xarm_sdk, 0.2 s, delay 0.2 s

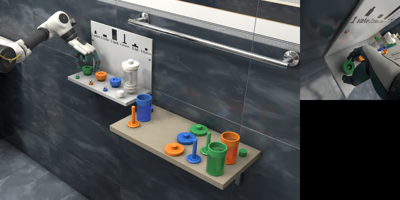R 590 -306 92, 0 0 -100, 27 -96 0, 52, tips 15 13 124, 24 80 126, 6 81 126, -9 40 63, -22 40 56. Base. Camera -702 -1249 760, 79 39 -46, 45 -89 2
arm.set_servo_cartesian([590.4, -306.2, 92.1, -179.9, 0.0, 15.6])
arm.set_gripper_position(462)
arm.move_thumb(14.6, 13.3, 124.2)
arm.move_index(23.8, 80.2, 125.7)
arm.move_middle(5.9, 80.8, 125.6)
arm.move_ring(-9.4, 40.1, 63.2)
arm.move_little(-21.7, 39.6, 55.9)
base.move(0.0, 0.0, 0.0)

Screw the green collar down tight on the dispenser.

arm.set_servo_cartesian([589.6, -307.5, 91.5, -180.0, -0.1, 66.2])
arm.set_gripper_position(455)
arm.move_thumb(14.7, 13.5, 124.3)
arm.move_index(23.8, 80.0, 125.6)
arm.move_middle(5.8, 80.1, 125.6)
arm.move_ring(-10.4, 39.9, 65.7)
arm.move_little(-21.7, 39.6, 58.2)
